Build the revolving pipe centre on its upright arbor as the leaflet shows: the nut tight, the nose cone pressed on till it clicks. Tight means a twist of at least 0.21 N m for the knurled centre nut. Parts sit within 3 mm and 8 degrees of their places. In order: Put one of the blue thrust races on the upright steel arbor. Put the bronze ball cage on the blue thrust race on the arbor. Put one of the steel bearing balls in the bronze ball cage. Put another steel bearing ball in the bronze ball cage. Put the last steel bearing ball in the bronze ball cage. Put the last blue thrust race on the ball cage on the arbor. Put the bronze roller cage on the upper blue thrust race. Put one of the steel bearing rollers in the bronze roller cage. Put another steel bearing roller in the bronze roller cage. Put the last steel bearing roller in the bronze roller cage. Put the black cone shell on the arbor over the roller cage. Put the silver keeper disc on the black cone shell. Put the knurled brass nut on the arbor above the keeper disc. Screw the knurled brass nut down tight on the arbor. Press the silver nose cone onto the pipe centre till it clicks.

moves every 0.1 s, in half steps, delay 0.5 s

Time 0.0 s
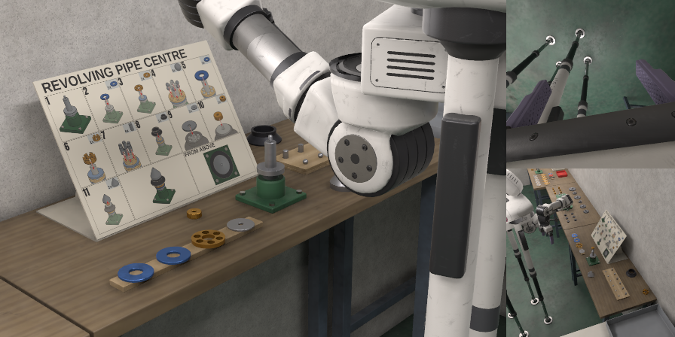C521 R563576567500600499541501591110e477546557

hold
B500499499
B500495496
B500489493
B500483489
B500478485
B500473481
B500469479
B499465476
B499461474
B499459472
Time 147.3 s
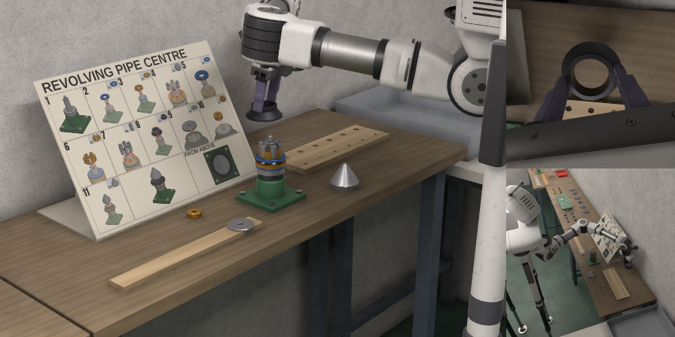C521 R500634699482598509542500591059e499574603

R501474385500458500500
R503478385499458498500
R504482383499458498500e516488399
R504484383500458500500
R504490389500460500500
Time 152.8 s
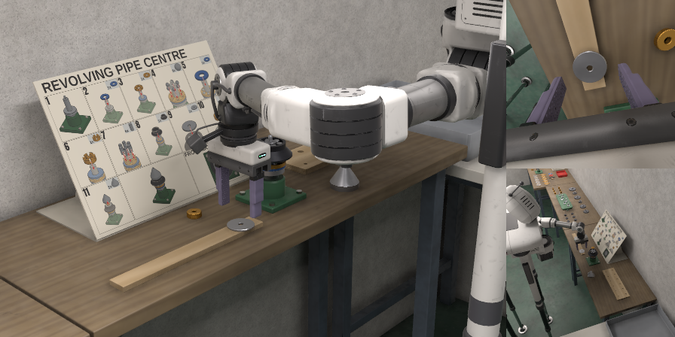C521 R486650592500600500428500570069e523583509

R502524501
R500512500
R500504500
R500502500
hold
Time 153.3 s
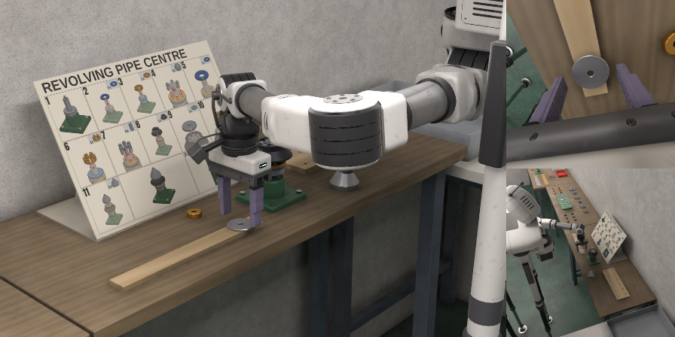C521 R486655592500600500428500570065e523586509

hold
R500500500500500500478
hold
hold
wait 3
R500494500
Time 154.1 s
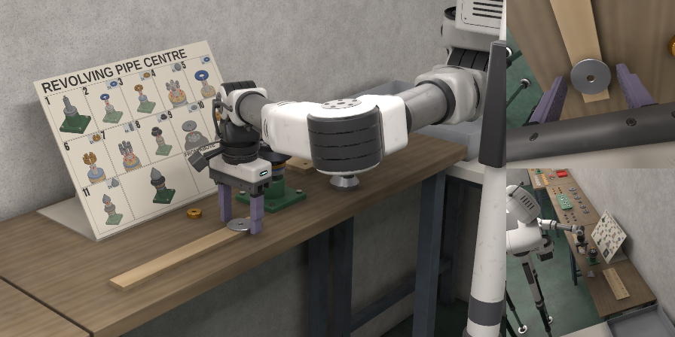C521 R486658592500600500428500570065e523587509

R499470502500500500493
R501440504
R507412514
R513398528e487456517
R518398548
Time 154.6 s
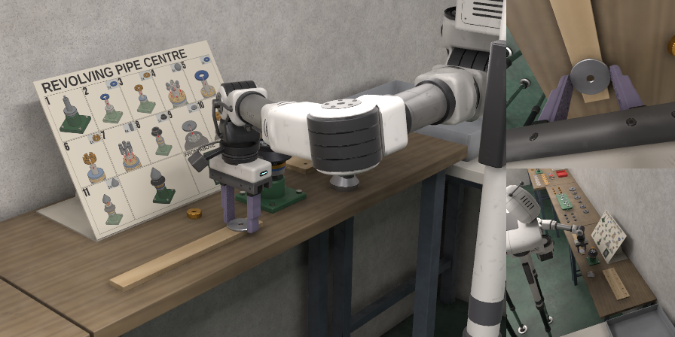C521 R486658592500600500428500570049e523587509

R525408564
R533424581
R538440591
R541460597
R539478597
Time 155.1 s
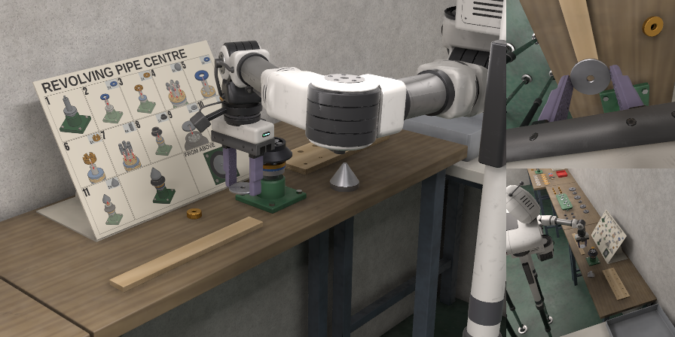C521 R489636598500600500428499570049e520577512

R530504574
R519522544
R509520519
R503508505
R500502500
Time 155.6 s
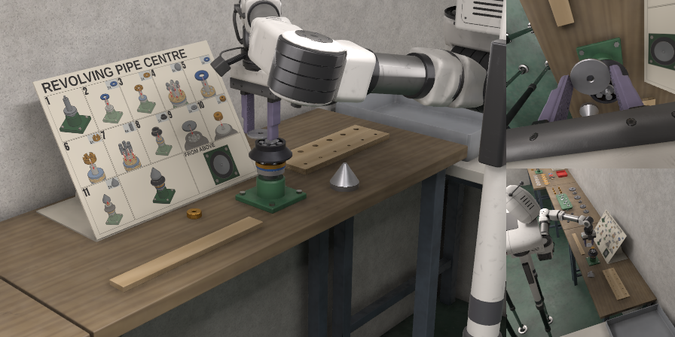C521 R498622621500600500428500570049e508567530

hold
hold
hold
R500504500
R499508502
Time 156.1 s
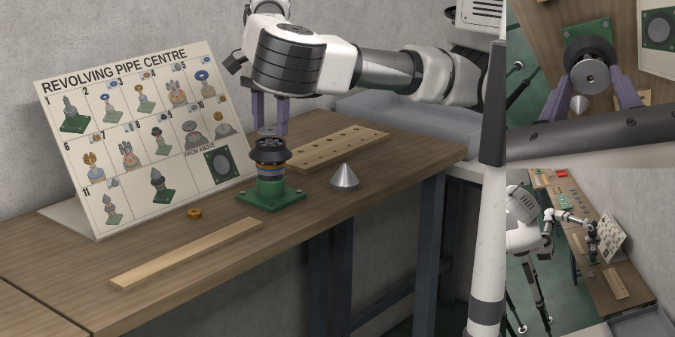C521 R501625627500600500428500570049e505568536

R499510502
R500510500
R501512498
R500514500
R500512500
R500508500
hold
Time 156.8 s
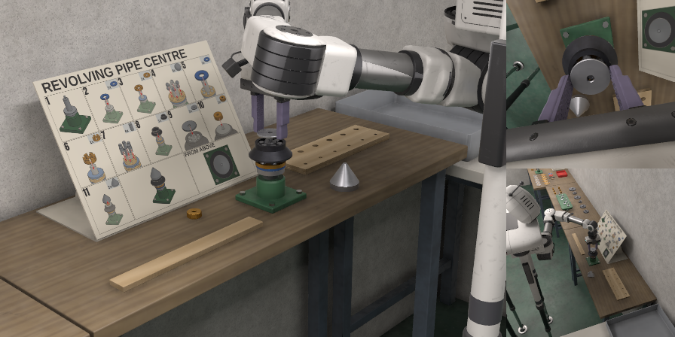C521 R501627627500600500428500570049e505569536

hold
hold
R500500500500500500514
R500500500500500500509
hold
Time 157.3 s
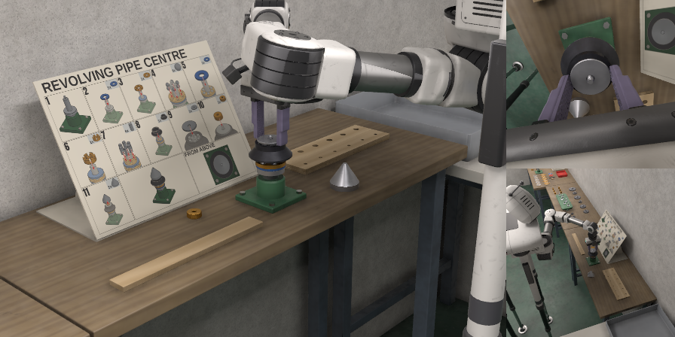C521 R501630627500600500428500570049e505570536

hold
hold
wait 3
R498486499500496500500
R491464496500492500500
R474458487500482500500
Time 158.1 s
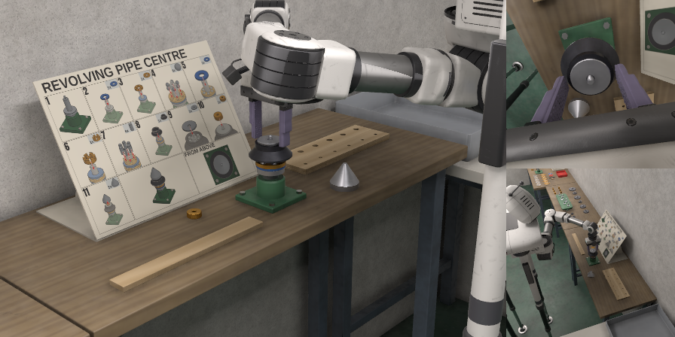C521 R501630627500600500428500570058e505570536

R453472475500470500500
R436490467500462500500
R431504463500458500500
R432514466500458500500
R434524466500460500500
R436530469500460500500
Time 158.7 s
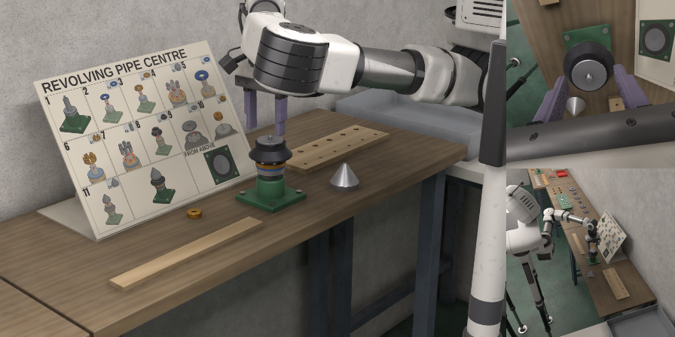C521 R496623624500600500420500560058e507567534

R440536470500460500500
R446544471500460500500
R449552474500460500500
R458560479500460500500
R467566483499460502500
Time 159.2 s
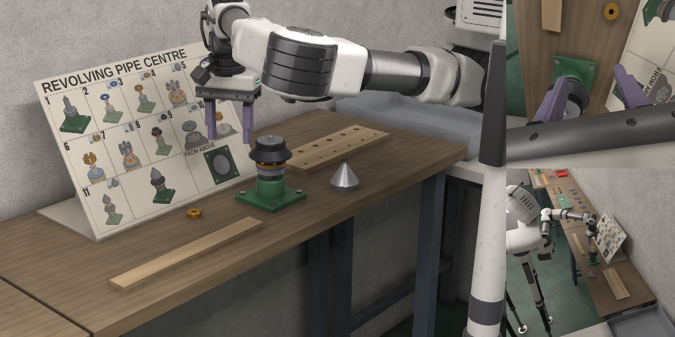C521 R479627616500600500404500527058e509568529

R478566490499462502500
R487558495499468502500
R495544497500478500500
R498528499500488500500
R500512500
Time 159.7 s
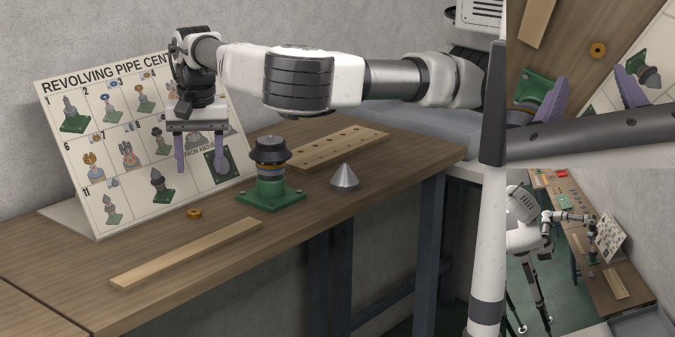C521 R467641610501600500400501491058e508575529

hold
hold
R500500500
hold
hold
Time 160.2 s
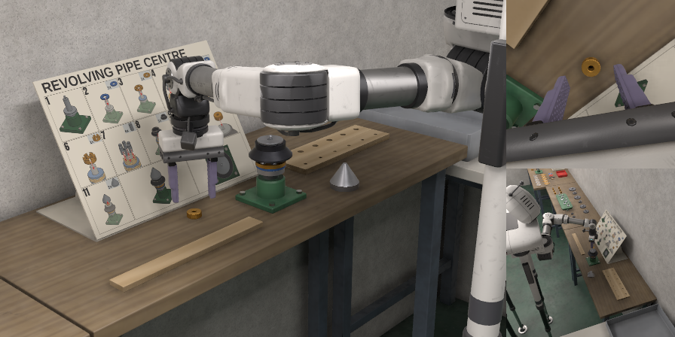C521 R465651609500600500404500474058e507579529

R500514500500500500484
R500528500
R500536500
R500534500
R500524500
R500512500
hold
R500502500
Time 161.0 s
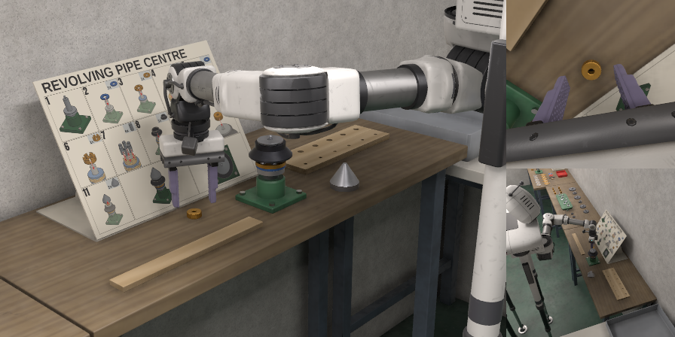C521 R465655609500600500403500474058e507582530

hold
hold
R500500500500500500479
hold
hold
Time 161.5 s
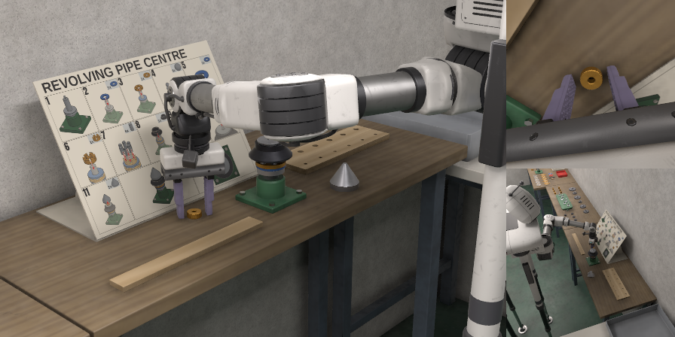C521 R465659609500600500403500474042e506583530

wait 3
R500496500500498500493
R500474500500492500504
R500450500500484500500
R505436503500472500500
R511432505500464500500
R518434509500460500500
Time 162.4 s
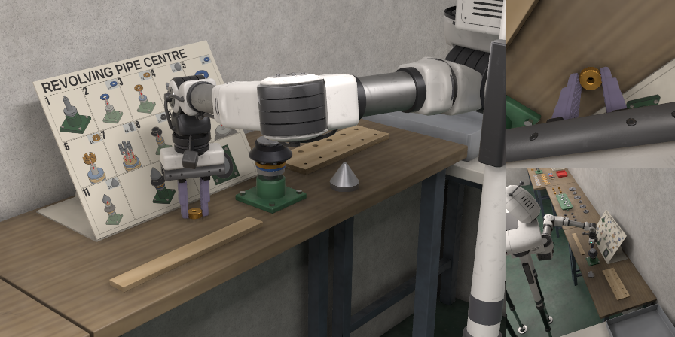C521 R465659609500600500403500474027e506583530

R524436512500458500500
R531440516500460500500
R537444518500460500500
R542450519500460500500
R544454522501460498500
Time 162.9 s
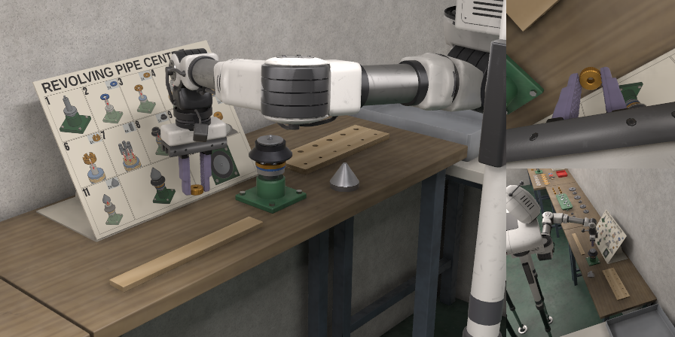C521 R467644610500600500413500450027e508575529

R549460525501460498500
R553464528500458500500
R554468529500458500500
R556472529502460501500
R558480530502460499500
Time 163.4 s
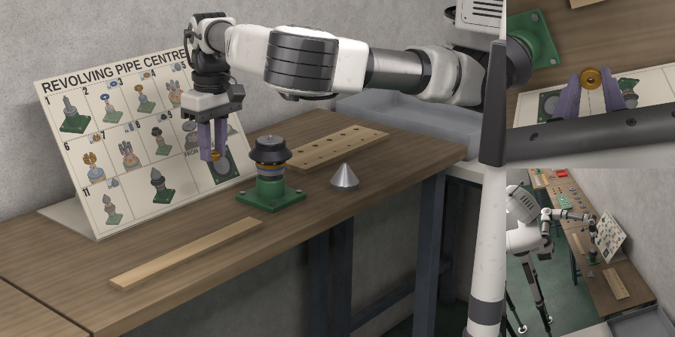C521 R477630614500600500437500423027e509565530

R560486530501460498500e492498514
R556496529501462498500e485516517
R549506525500466500500e485514517
R531514514500476500500
R515516506500486500500
